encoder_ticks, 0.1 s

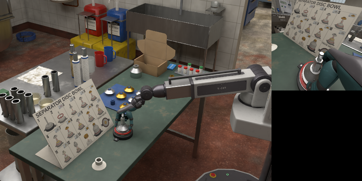R joints -24 82 113 11 -41 20, 682 345 52, -6 40 -92, 99 11 -2, 40, tips 15 4 122, 15 83 123, 7 35 82, -8 30 74, -18 31 66. Torso joints 678. Base. Camera 96 1568 1077, 33 -80 -51, -92 -39 1
1775,2977,113,2175,1585,2279,40,15,4,122,15,83,123,7,35,82,-8,30,74,-18,31,66,678,0,0,2048

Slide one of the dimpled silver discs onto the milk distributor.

1775,2976,113,2175,1583,2279,41,15,3,122,15,85,123,7,34,81,-8,30,73,-18,31,65,678,0,0,2048
